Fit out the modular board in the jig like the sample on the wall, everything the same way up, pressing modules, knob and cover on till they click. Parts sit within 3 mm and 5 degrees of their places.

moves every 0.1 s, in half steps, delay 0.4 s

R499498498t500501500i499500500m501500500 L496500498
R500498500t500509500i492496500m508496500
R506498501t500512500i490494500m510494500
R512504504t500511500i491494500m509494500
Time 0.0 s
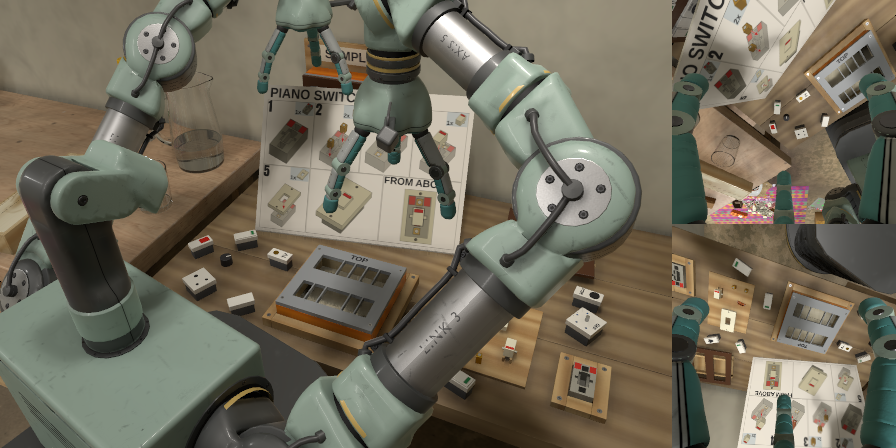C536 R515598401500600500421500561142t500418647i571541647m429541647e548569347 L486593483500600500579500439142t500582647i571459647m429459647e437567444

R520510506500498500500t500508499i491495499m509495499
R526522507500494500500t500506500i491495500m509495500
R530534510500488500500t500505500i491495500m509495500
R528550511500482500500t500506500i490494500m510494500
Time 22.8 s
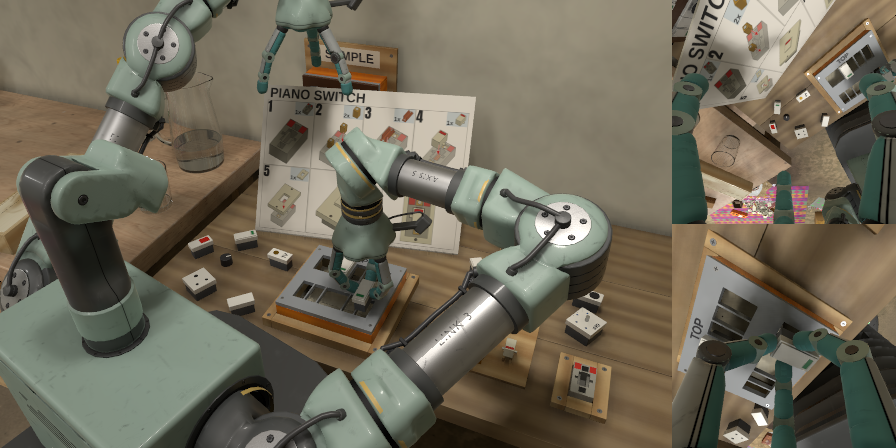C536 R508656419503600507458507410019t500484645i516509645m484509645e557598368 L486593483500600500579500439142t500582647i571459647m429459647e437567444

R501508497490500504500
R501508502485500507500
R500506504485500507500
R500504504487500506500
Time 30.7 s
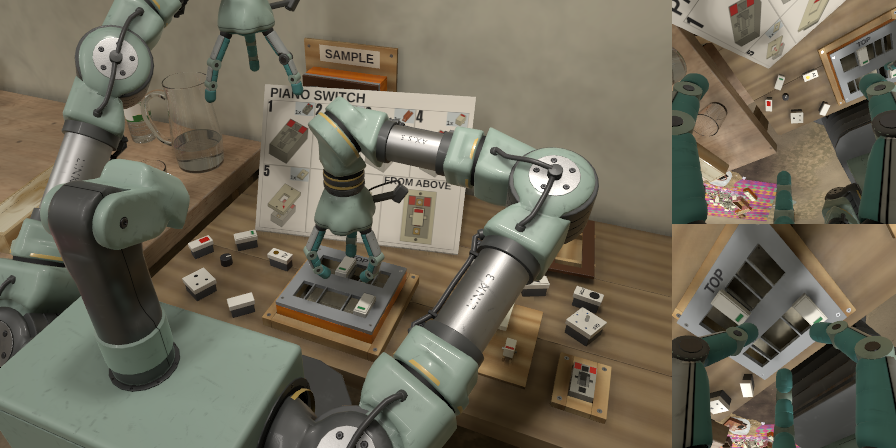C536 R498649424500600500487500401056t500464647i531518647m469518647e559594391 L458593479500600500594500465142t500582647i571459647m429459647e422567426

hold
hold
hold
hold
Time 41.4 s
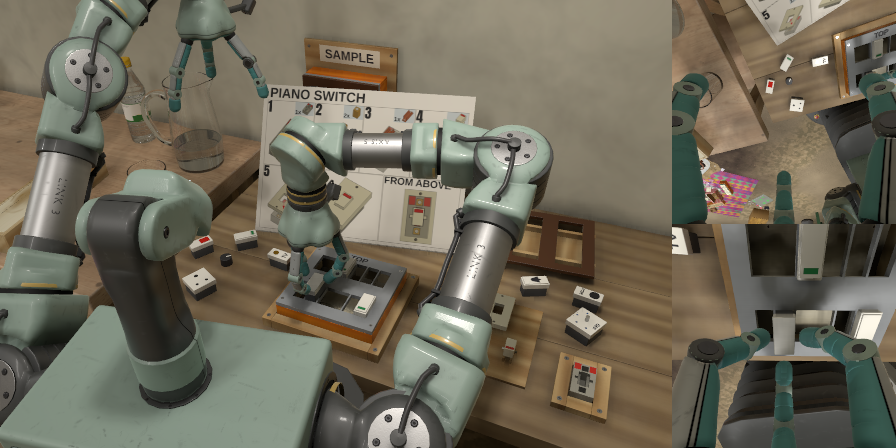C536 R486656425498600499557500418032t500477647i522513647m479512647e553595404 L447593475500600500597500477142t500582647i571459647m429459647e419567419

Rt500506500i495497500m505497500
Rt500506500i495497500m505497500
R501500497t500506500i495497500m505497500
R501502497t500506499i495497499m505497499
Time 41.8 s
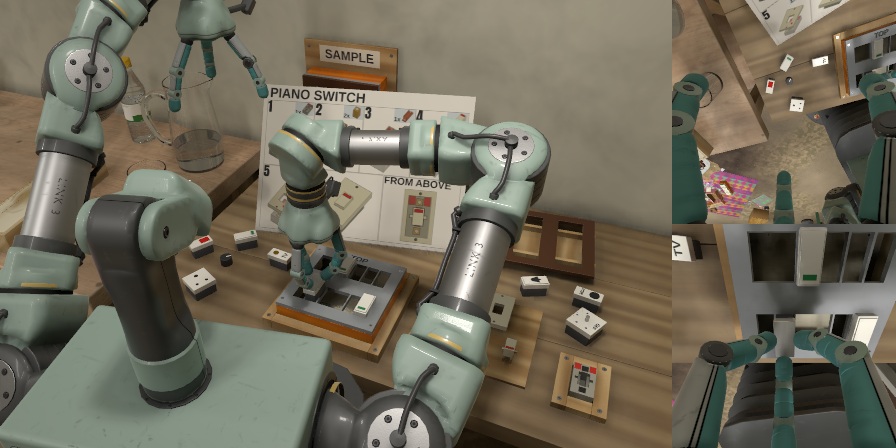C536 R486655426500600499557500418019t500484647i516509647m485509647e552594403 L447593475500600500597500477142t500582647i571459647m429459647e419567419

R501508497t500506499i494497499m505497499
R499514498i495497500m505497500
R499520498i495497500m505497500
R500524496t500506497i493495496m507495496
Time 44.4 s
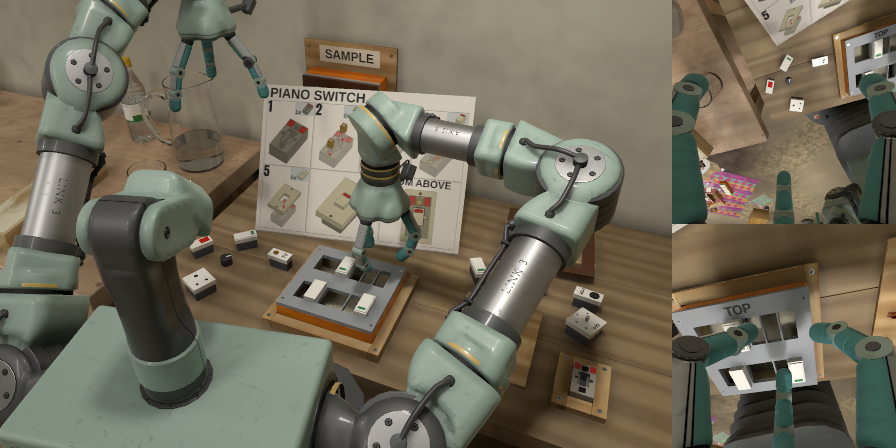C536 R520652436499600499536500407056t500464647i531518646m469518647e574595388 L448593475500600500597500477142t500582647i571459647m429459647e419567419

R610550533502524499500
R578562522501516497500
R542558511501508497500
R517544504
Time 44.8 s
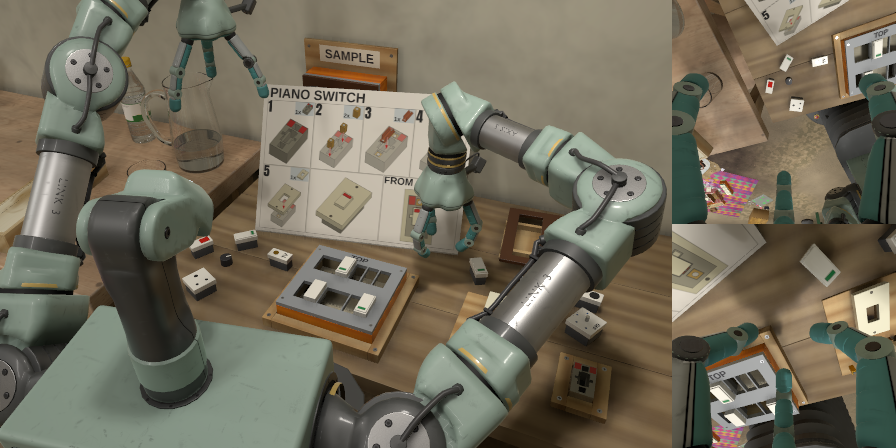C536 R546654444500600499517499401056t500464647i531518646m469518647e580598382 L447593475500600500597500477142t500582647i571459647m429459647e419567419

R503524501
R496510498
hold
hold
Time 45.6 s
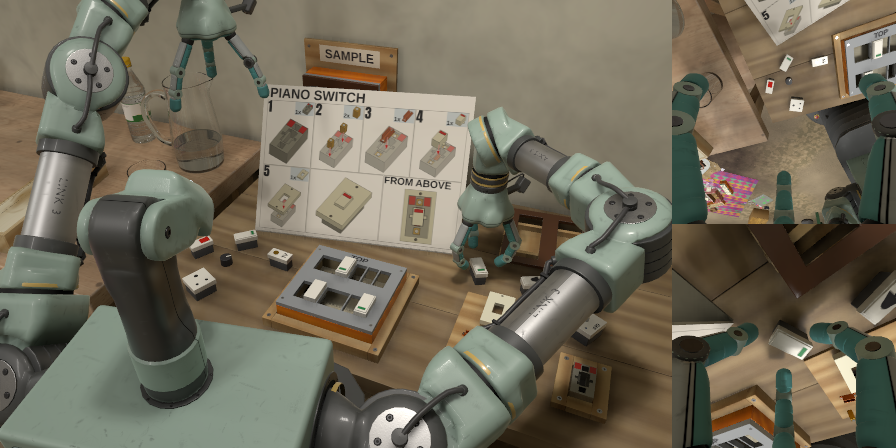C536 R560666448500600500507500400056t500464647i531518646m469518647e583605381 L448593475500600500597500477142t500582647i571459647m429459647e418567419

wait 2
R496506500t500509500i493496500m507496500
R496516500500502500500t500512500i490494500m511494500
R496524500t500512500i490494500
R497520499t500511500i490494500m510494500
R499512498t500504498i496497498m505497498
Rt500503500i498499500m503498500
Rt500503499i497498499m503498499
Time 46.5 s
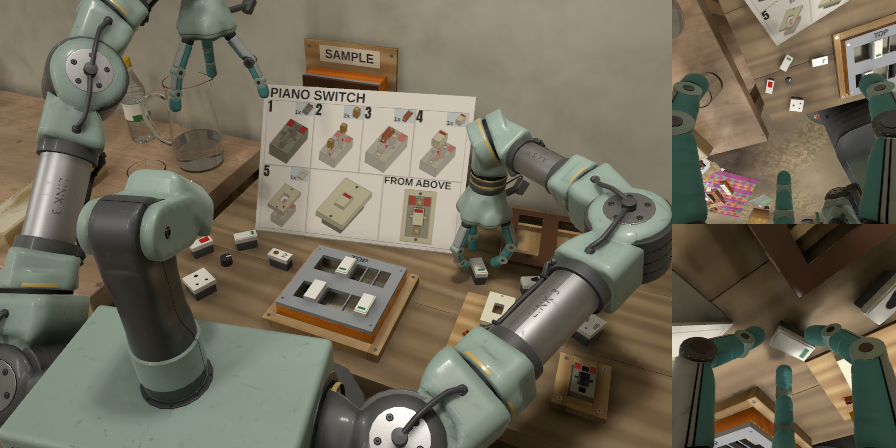C536 R559668448500600500506500400036t500475647i523513647m477513647e583607382 L448593475500600500597500477142t500582647i571459647m429459647e419567419

Rt500508497i490495496m510495496
Rt500513495i484491492m516491492
Rt500513494i483491491m517490491
Rm516491491
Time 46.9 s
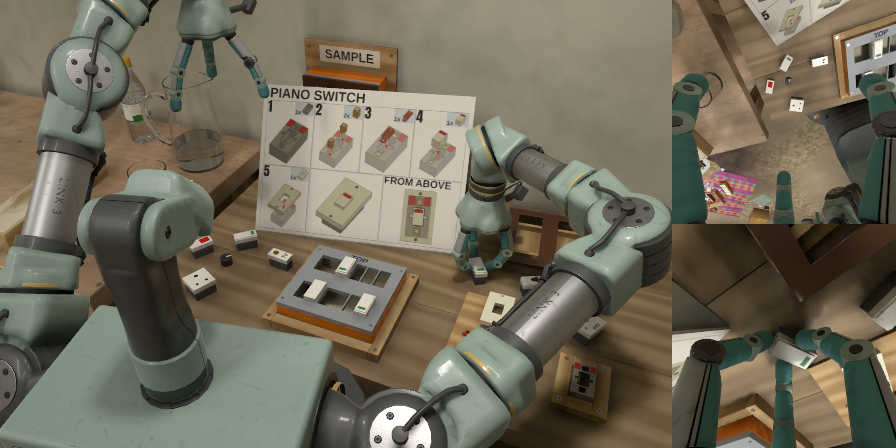C536 R559670448500600500506500400026t500480646i519511646m482510646e584608382 L448593475500600500597500477142t500582647i571459647m429459647e419567419

hold
hold
R496484498
R496470498
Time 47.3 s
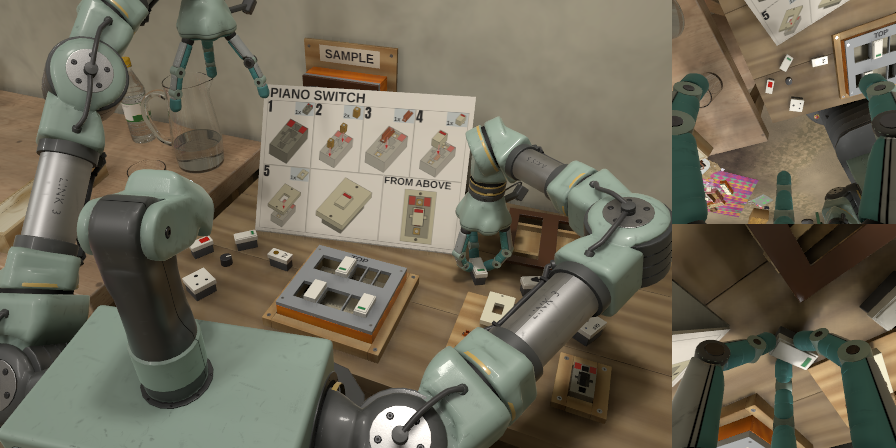C536 R559670448500600500506500400020t500483645i517509645m484509646e584608382 L448593475500600500597500477142t500582647i571459647m429459647e419567419

R486444497500506500500
R474424493502512499500
R446414489504520500500
R420414481506528499500
R391428476508536497500
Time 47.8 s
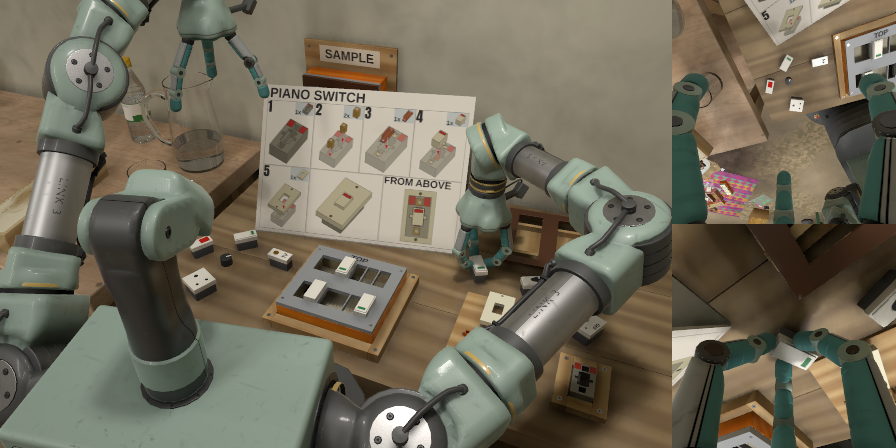C536 R559667448500600500506500400020t500483645i517509645m484509646e583606382 L448593475500600500597500477142t500582647i571459647m429459647e419567419

R373442471508540497500
R361460469508540497500
R358474468507540500500
R363486470507538500500
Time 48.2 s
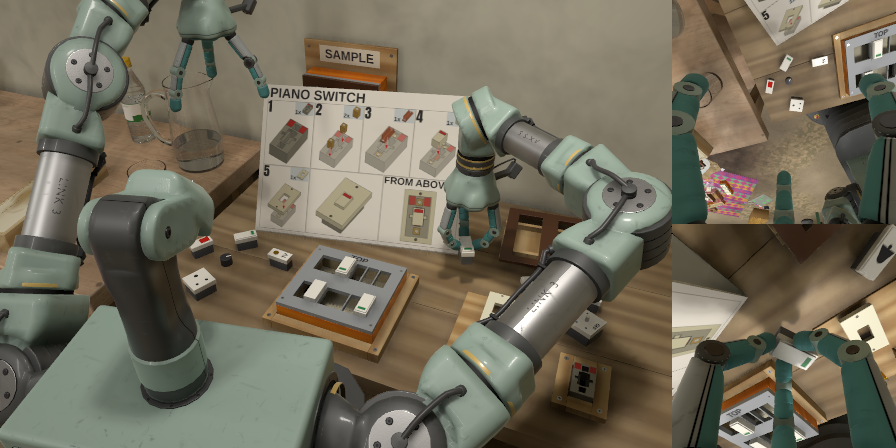C536 R548653446501600503491503400020t500483645i517509645m484509646e580598382 L448593475500600500597500477142t500582647i571459647m429459647e418567419

R374496472507536500500
R396510477506528501500
R420522481503518501500
R452528487501510502500
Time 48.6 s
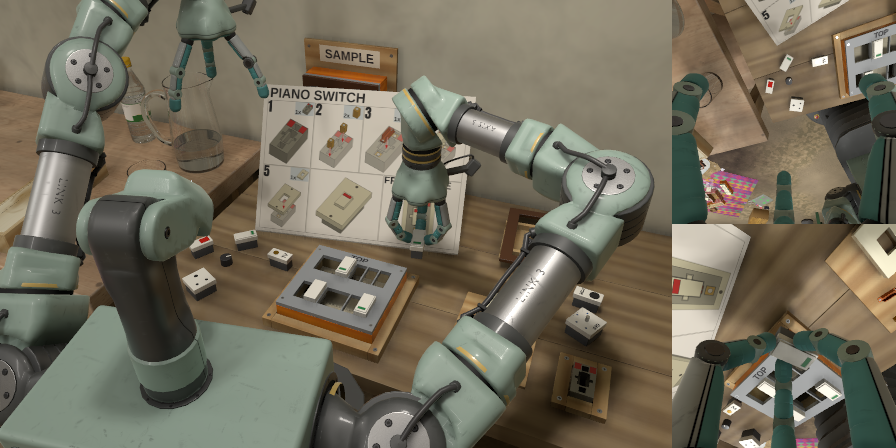C536 R525648441503600507469508405020t500483645i517509645m484509646e573595388 L447593475500600500597500477142t500582647i571459647m429459647e419567419

R477526493
R493516497
hold
hold
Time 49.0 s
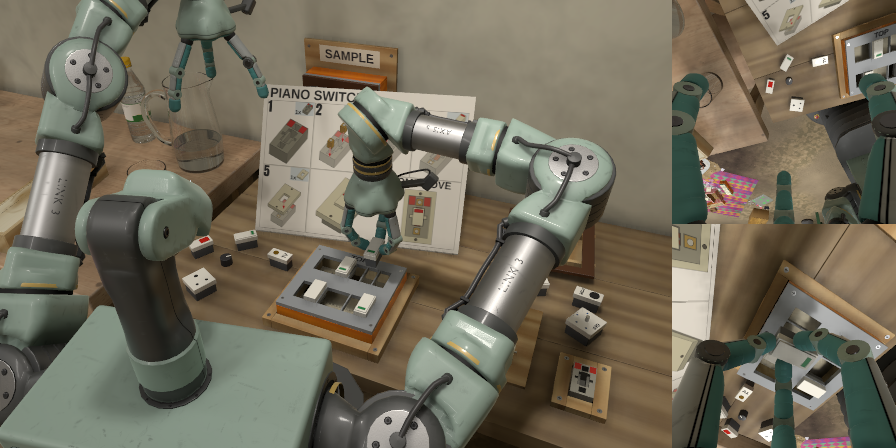C536 R511650439504600509458510410020t500483645i517509645m484509646e568595393 L447593475500600500597500477142t500582647i571459647m429459647e419567419

hold
Rm517492491
hold
R501498497
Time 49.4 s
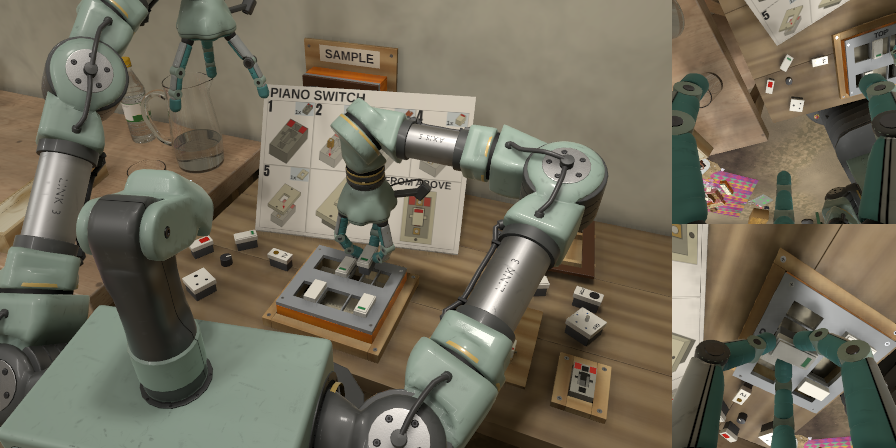C536 R510654438504600509457510410020t500483645i517509645m484509646e566597395 L447593475500600500597500477142t500582647i571459647m429459647e419567419

hold
R501500497
hold
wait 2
R502502499
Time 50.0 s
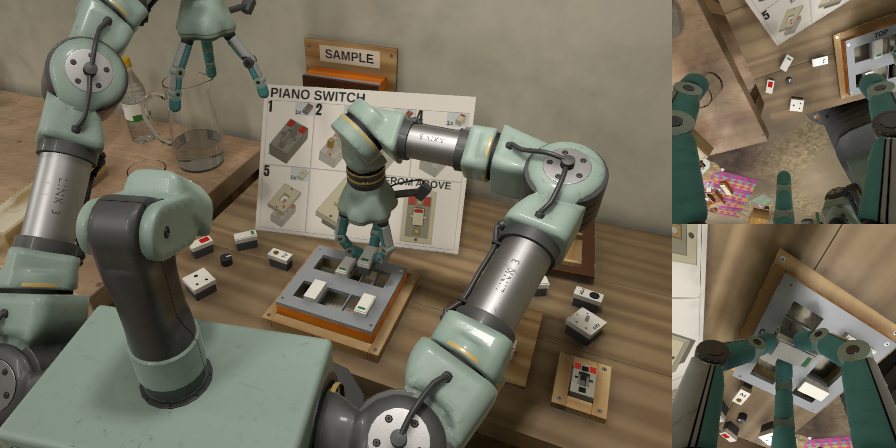C536 R510654438504600509457510410020t500483645i517509645m484509646e567597395 L447593475500600500597500477142t500582647i571459647m429459647e419567419

R502508499499500498500
R502514499
R501514497
R500514496
R500512496
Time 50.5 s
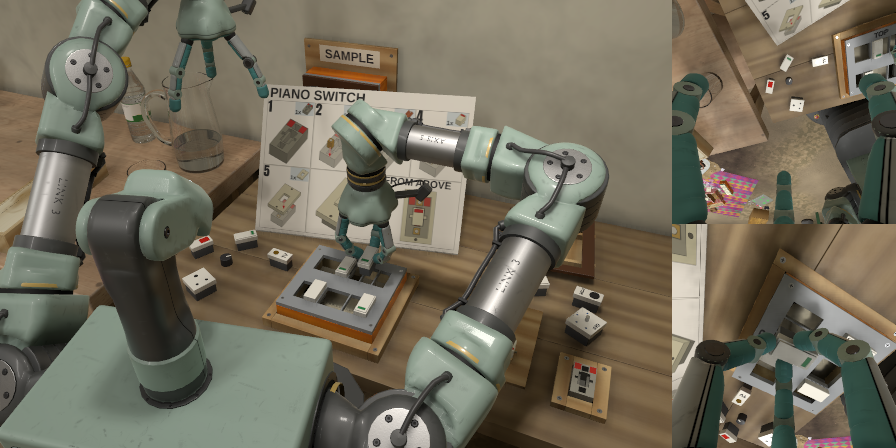C536 R510654438504600509457510410020t500483645i517509645m484509646e567598395 L447593475500600500597500477142t500582647i571459647m429459647e419567419

R499512494498500501500
R500512496497500502500
R501510497492500505500i483493491
R501508502485500507500
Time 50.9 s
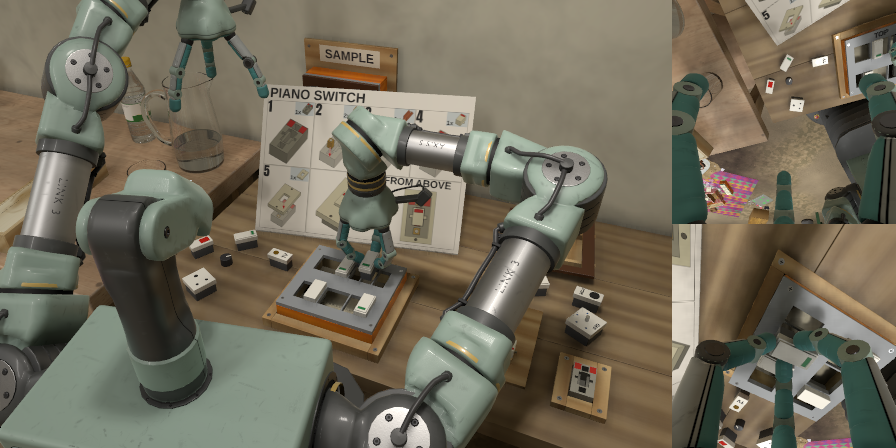C536 R511657438505600508457509410020t500483645i517509645m484509646e567599396 L447593475500600500597500477142t500582647i571459647m429459647e419567419

R502504503485500507500
R500502504487500506500
hold
hold
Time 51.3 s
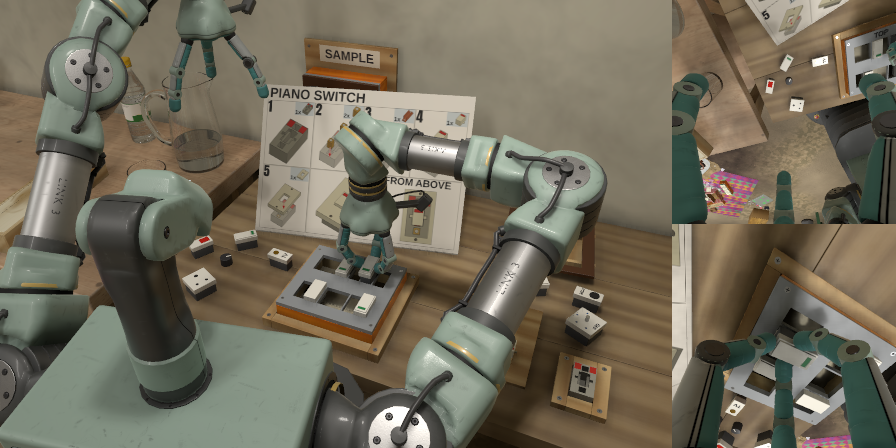C536 R511659438503600506457506410020t500483645i517509645m484509646e568601396 L447593475500600500597500477142t500582647i571459647m429459647e419567419

hold
Rt500508496i487494494m513494493
Rt500503499i496498498m505498498
Rt500499500i501500500m499500500
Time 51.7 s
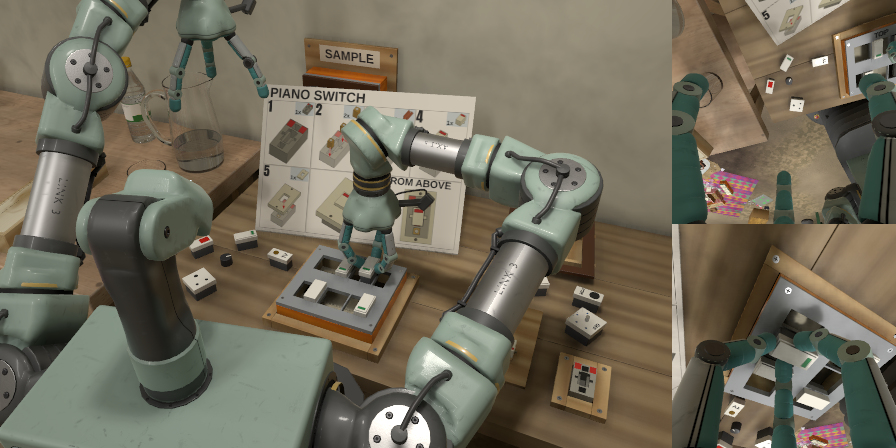C536 R511660438500600499457499410020t500483645i516510645m484509646e567602397 L447593475500600500597500477142t500582647i571459647m429459647e419567419

Rt500498500i502501500m498501500
Rt500497500i502502500m497501500
Rt500496500i503502500m497502500
Rt500491500i507504500m494504500
Rt500492501i506503501
Rt500494501m495503501
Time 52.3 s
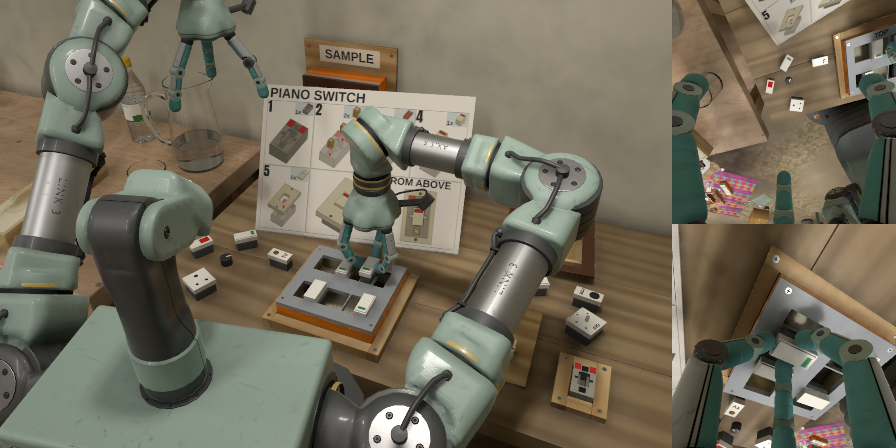C536 R511660438500600499457499410025t500481646i519510646m482510646e567602397 L447593475500600500597500477142t500582647i571459647m429459647e419567419

hold
hold
Rt500499500
hold
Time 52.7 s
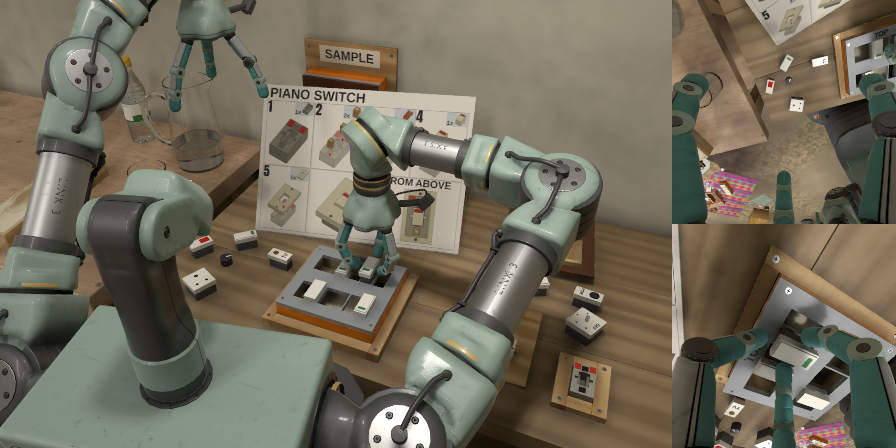C536 R511660438500600499457499410040t500472646i525514646m476514646e567602397 L447593475500600500597500477142t500582647i571459647m429459647e419567419

hold
R499478494t500505500i496498500m505497500
R495460489
R493458485t500505500i496498500m505497500
R492474484503500501500t500505500i496498500m505497500
R493492485t500505500i496498500m505497500
Rt500505500i496498500m505497500
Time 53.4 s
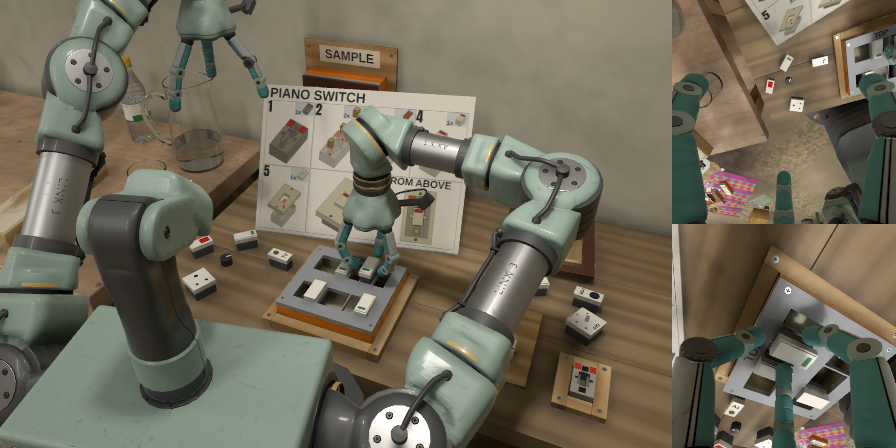C536 R511658438500600499457499410036t500474647i523513647m477513647e567601397 L447593475500600500597500477142t500582647i571459647m429459647e419567419

R498500497502500499500t500505500i496497500m505497500
Rt500505500i496497500m505497500
R498500497t500505500i496497500m505497500
R498500497t500505500i496498500m505497499
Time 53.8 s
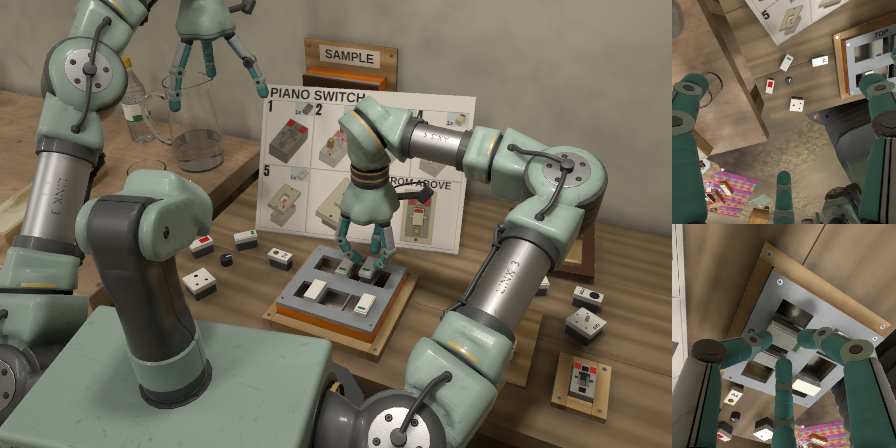C536 R510655436500600500457500410025t500480647i519511647m483510647e567599396 L447593475500600500597500477142t500582647i571459647m429459647e419567419

Rt500505500i495498500m506497499
R499500498t500505500i495498500m505497500
R499506498t500505500i495497500m504498500
R499514498t500505500i495497500m504498500
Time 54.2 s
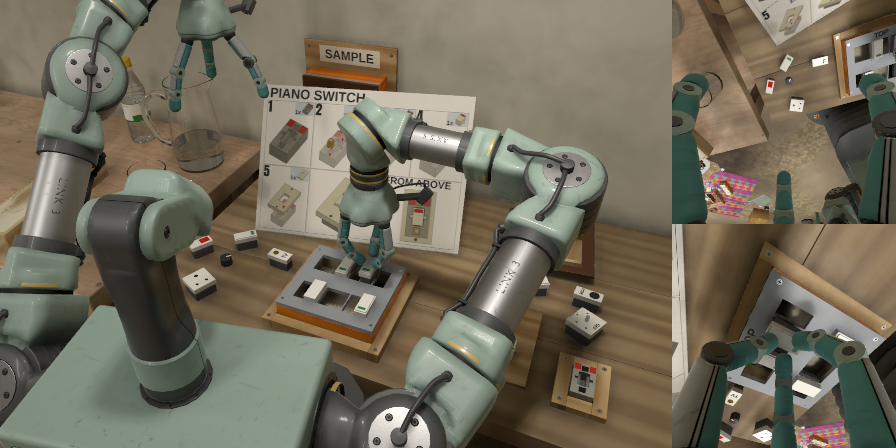C536 R510655436500600500457500410013t500486647i514508647m488506647e567599396 L447593475500600500597500477142t500582647i571459647m429459647e419567419

R499520498t500505500i495497500m504498500
R499524498i495497500
R500528500t500506497i493496496m507496496
R502528499t500517490i480489486m520488485
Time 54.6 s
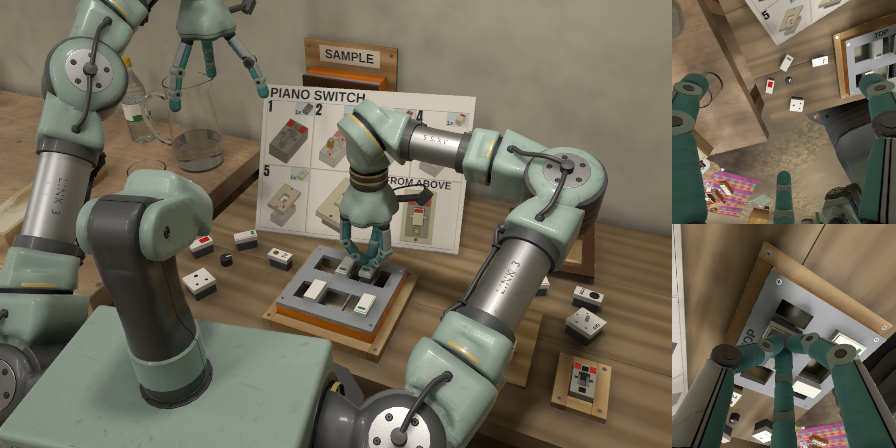C536 R510656436500600500457500410003t500491647i510506647m493504647e567600396 L447593475500600500597500477142t500582647i571459647m429459647e419567419

R502532499t500525483i471483475m530482474
R501536497t500527482i468482472m532481471
Rt500526482i469482472
R501528497
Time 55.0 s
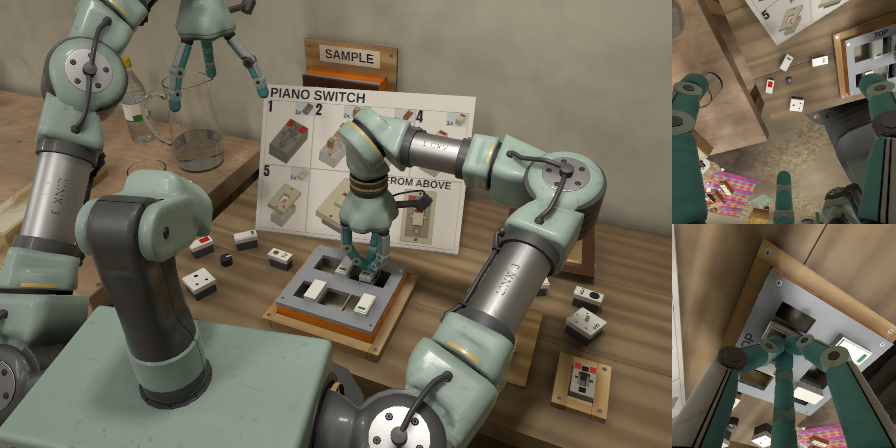C536 R509658436500600501457501410000t500493647i507504647m494504647e568601396 L447593475500600500597500477142t500582647i571459647m429459647e419567419

hold
hold
R502512499t500521485i473485477m527483476
R506496499t500501495i492496491m507495491
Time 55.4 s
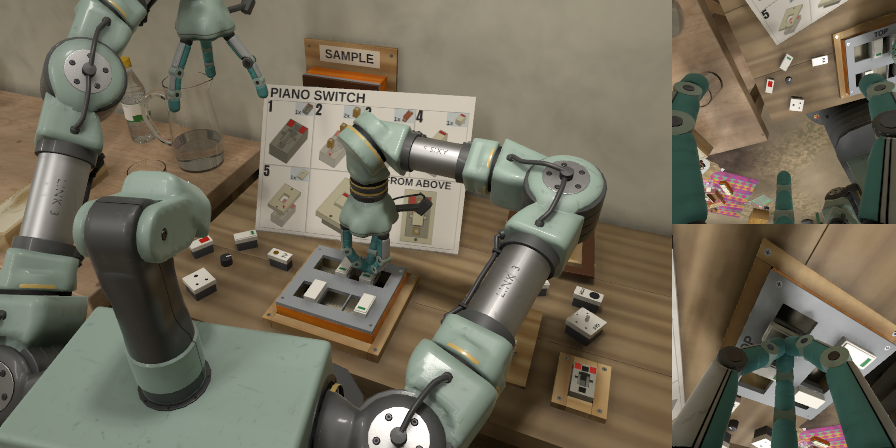C536 R509660436500600502456501410000t500495646i506503646m496504646e568603397 L447593475500600500597500477142t500582647i571459647m429459647e419567420

R522472498497496499500t500480500i516509500m483509500
R548448498500488500500t500474501i525515501m474514501
R588442494500472500500t500474502
R623458494500456500500t500484501
R651480493500444500500m493504500
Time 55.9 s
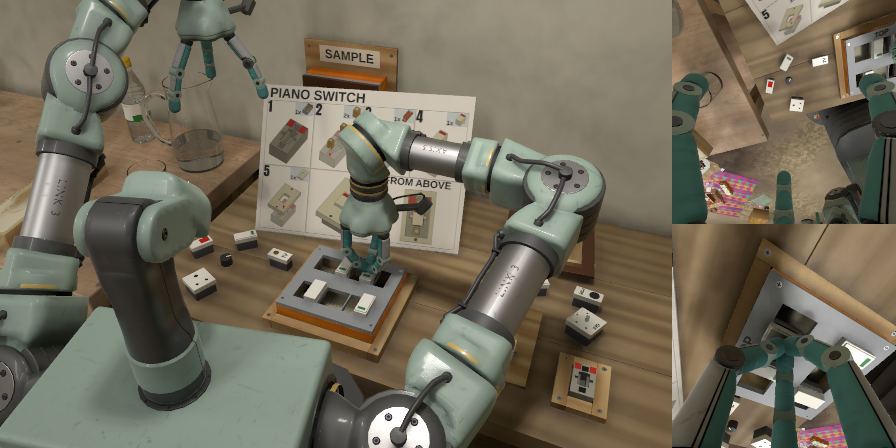C536 R510660436500600500457500410000t500493645i506503645m495503645e568603397 L447593475500600500597500477142t500582647i571459647m429459647e419568420

R662492496500438500500
R665498496502434499500
R665498496502432499500
R664500494501432497500
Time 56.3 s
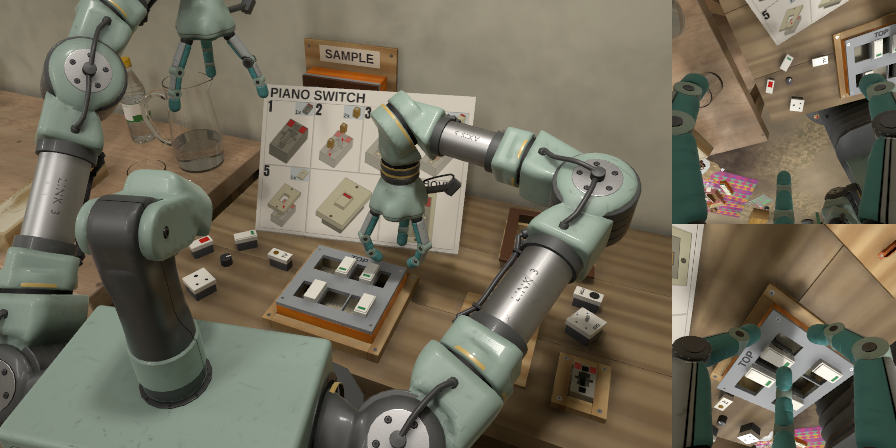C536 R525653436500600500472500404053t500465646i529517647m471517647e574598389 L447593475500600500597500477142t500582647i571459647m429459647e418567419

R661504494499434498500
R652516495499438498500
R637532497500444500500
R605548498502456499500
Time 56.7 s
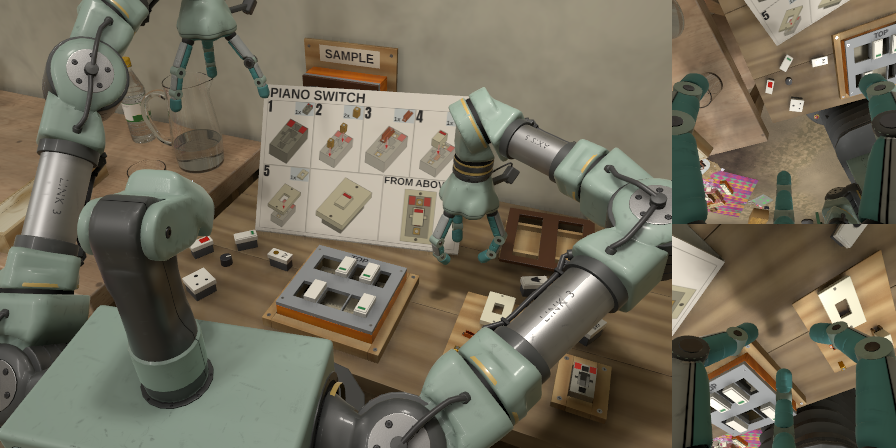C536 R556652435499600500513500401056t500464647i531518647m469518646e587599372 L448593475500600500597500477142t500582647i571459647m429459647e419567419

R573560497502470499500
R538556497501482497500
R517544497
R502524499
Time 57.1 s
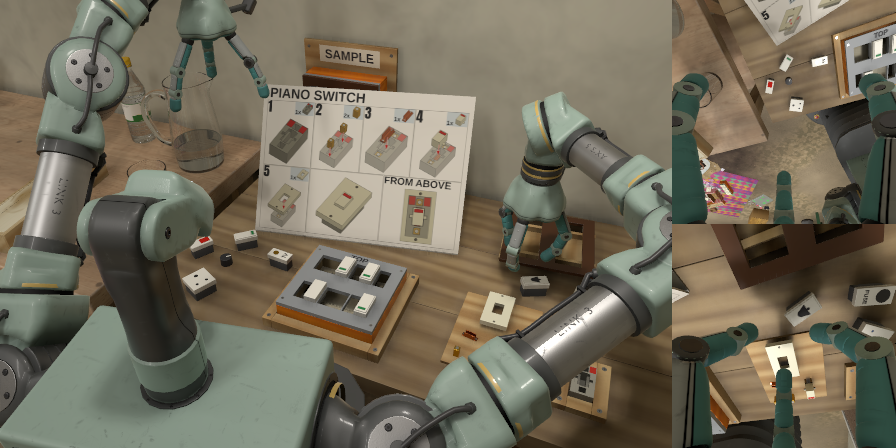C536 R577656435499600500541500409056t500464647i531518647m469518646e591601366 L448593475500600500597500477142t500582647i571459647m429459647e419567419

hold
hold
hold
hold
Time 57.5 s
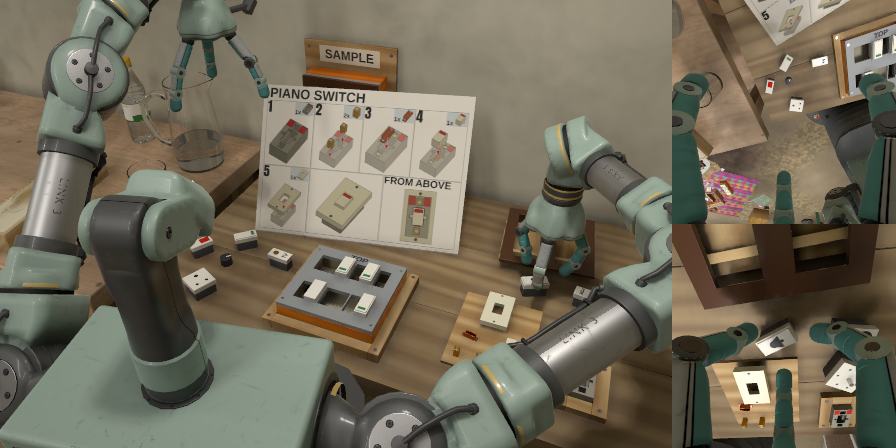C536 R585665435500600500551500414056t500464647i531518647m469518646e593606364 L448593475500600500597500477142t500582647i571459647m429459647e418567419

hold
hold
R496496498
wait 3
R497508499t500504500i496498500m503498500
R496518498500502500500t500512500i490494500m510494500
R498524497t500512500i490494500m510494500
R498520497t500512500i490493500m510494500
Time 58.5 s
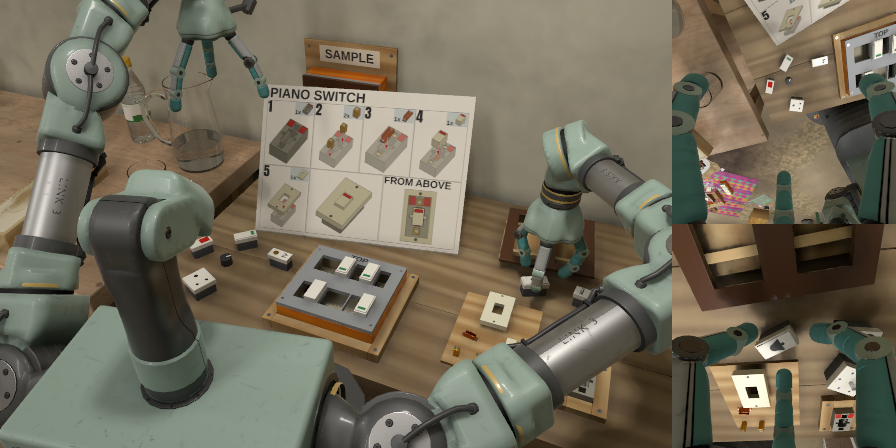C536 R584666435500600500551500414056t500464647i531518647m469518646e593606364 L448593475500600500597500477142t500582647i571459647m429459647e418567419

R499512498t500502499i498498499m502499499
Rt500506498i492495497m508496497
Rt500504500i496498500m504498500
Rt500503501i497499501m502499501
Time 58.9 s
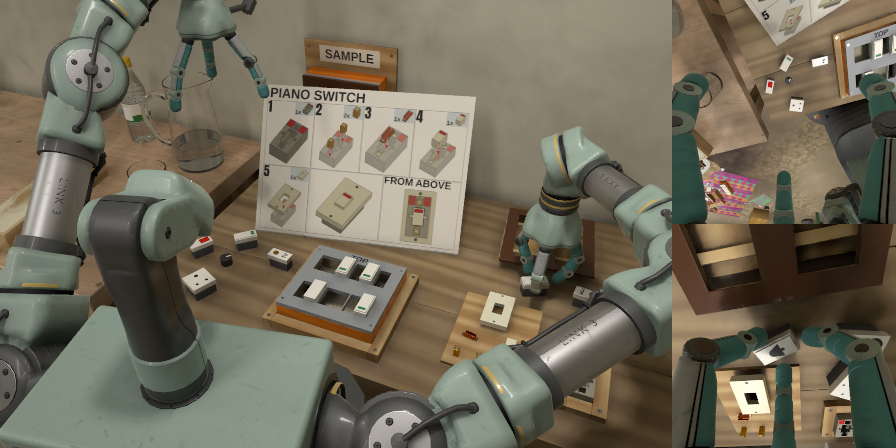C536 R585669435500600500550500414033t500476647i521513647m478513647e594608364 L448593475500600500597500477142t500582647i571459647m429459647e418567419

Rt500499500i499500500m500499500
Rt500505497i492495496m508495496
Rt500511494i486492491m514491491
Rt500512494i485491491m515491491
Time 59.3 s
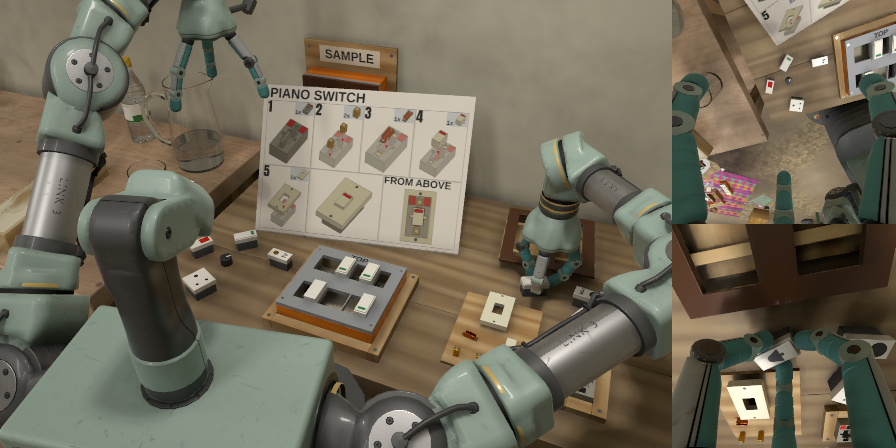C536 R585670435500600500550500414025t500480647i517510647m482511646e594609364 L448593475500600500597500477142t500582647i571459647m429459647e418567419

R496496498i487493493m514492493
hold
hold
hold
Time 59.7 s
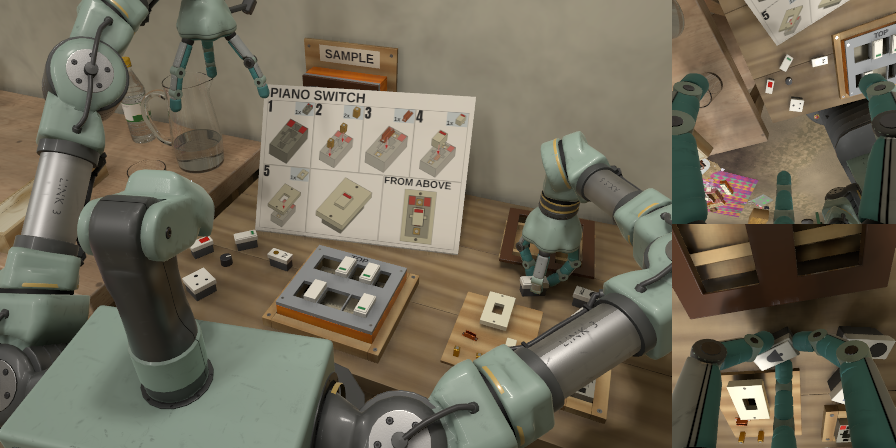C536 R585671435500600500550500414021t500481645i515508645m483509645e594609364 L448593475500600500597500477142t500582647i571459647m429459647e418567419

R497480499m513492493
R494462499500504500500
R482434497502518499500
R464418494502536499500
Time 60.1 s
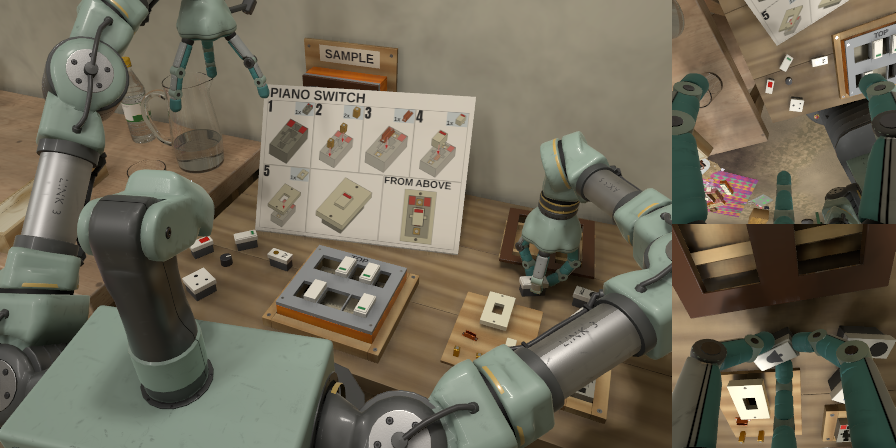C536 R584670435500600500550500414021t500481645i515508645m484510645e594609364 L448593475500600500597500477142t500582647i571459647m429459647e418567419

R435412494503562498500
R409420493506584499500
R389436492506600499500
R377452492509606499500
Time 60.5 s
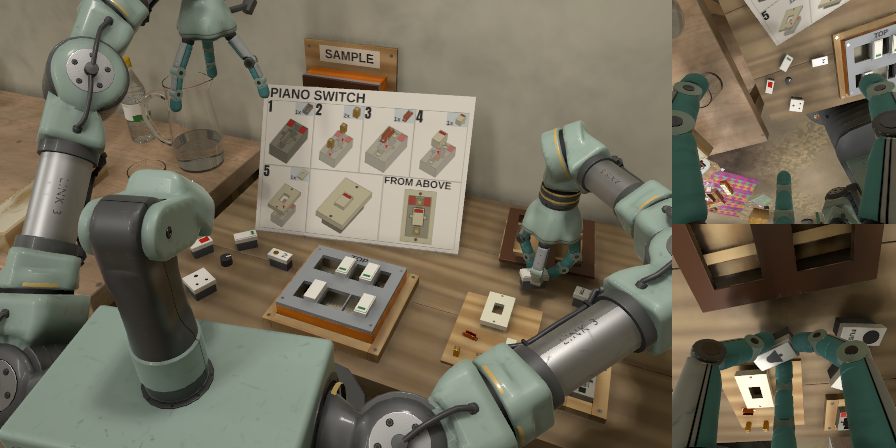C536 R583664435500600500546500411021t500481645i515508645m484510645e593607364 L448593475500600500597500477142t500582647i571459647m429459647e418567419

R374466491507608500500
R370476492508610502500
R369484490509610504500
R366490489510610505500
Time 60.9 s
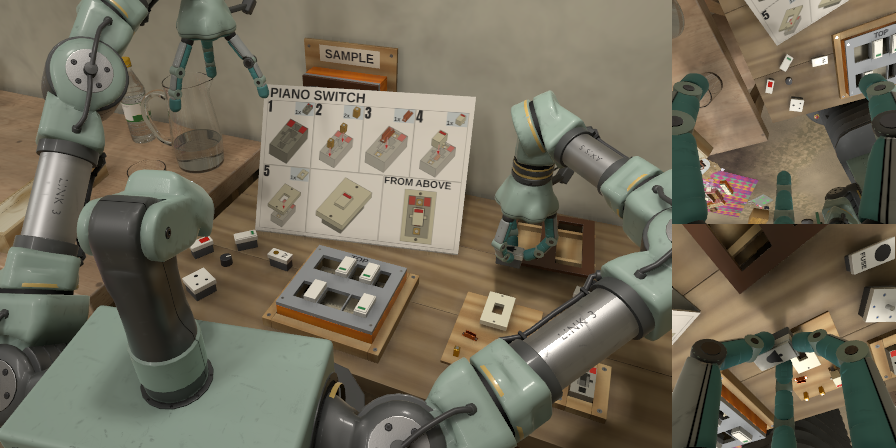C536 R566651434502600504494504400021t500481645i515508645m484510645e590600366 L447593475500600500597500477142t500582647i571459647m429459647e418567419

R368494488510610505500
R369498490511608507500
R377498492511600507500
R384502492511590507500i489493494m513491493
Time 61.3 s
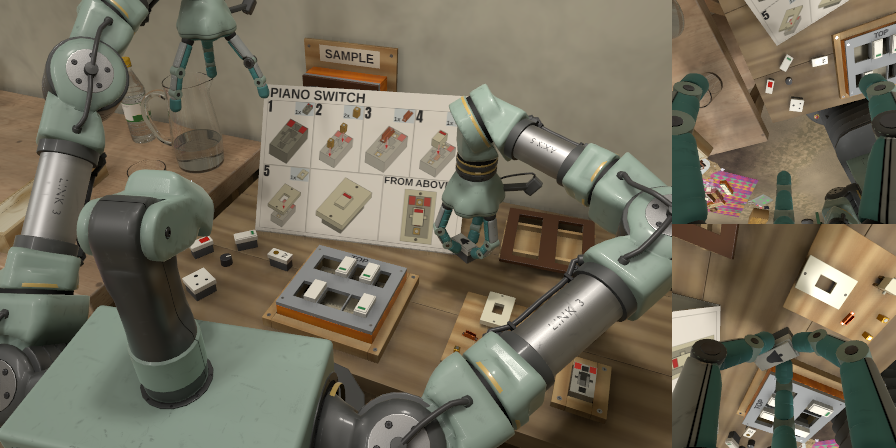C536 R548648433504600507443508418021t500481645i515508645m484510645e587599372 L448593475500600500597500477142t500582647i571459647m429459647e419567419

R401512493508570505500
R416526494505548504500
R445532494502528503500
R471532495
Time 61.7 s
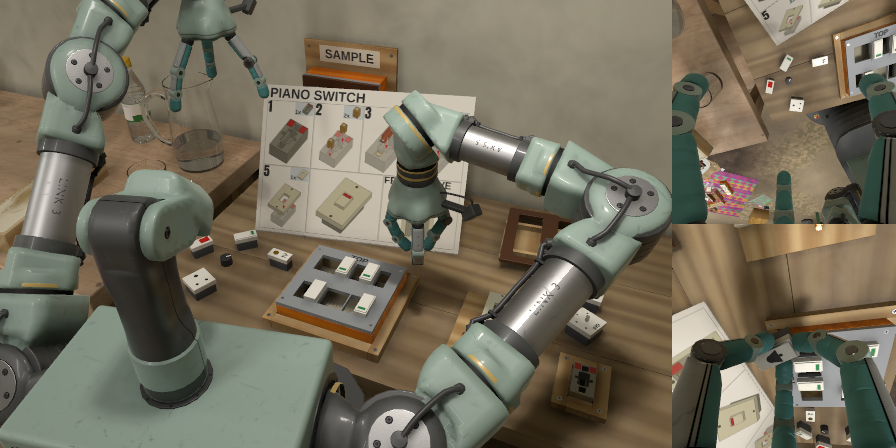C536 R527648432506599510407510465021t500481645i515508645m484510645e580600383 L448593475500600500597500477142t500582647i571459647m429459647e419567419

R491520496
hold
hold
R499498498
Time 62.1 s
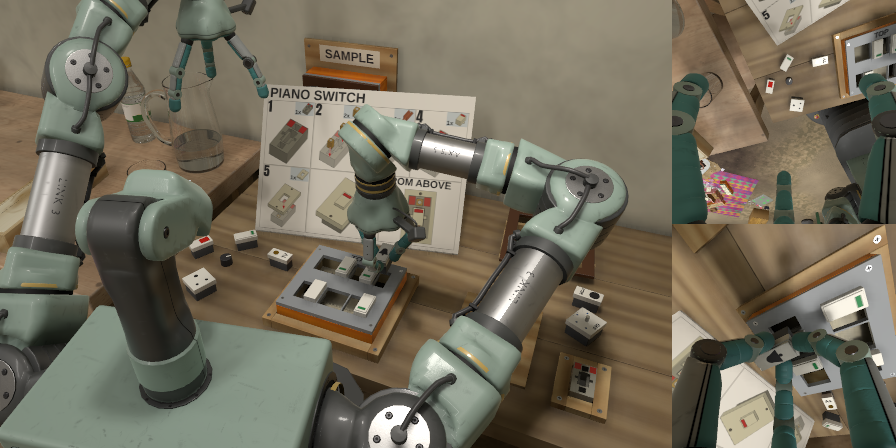C536 R514653431507599511401508492021t500481645i515508645m483510645e572603393 L447593475500600500597500477142t500582647i571459647m429459647e419567419

hold
hold
hold
hold
R501498497
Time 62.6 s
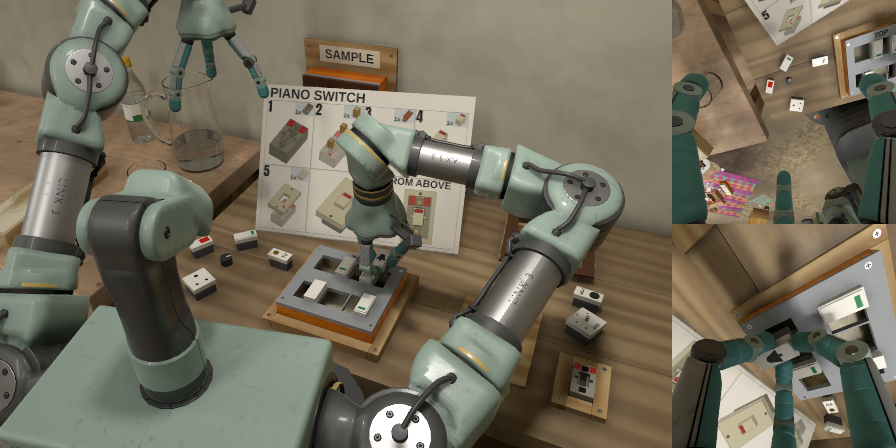C536 R513655431507599511401508493021t500481645i515508645m483510645e572604394 L447593475500600500597500477142t500582647i571459647m429459647e419567419

hold
Rm513490492
hold
R499498498
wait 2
R499504498502500499500
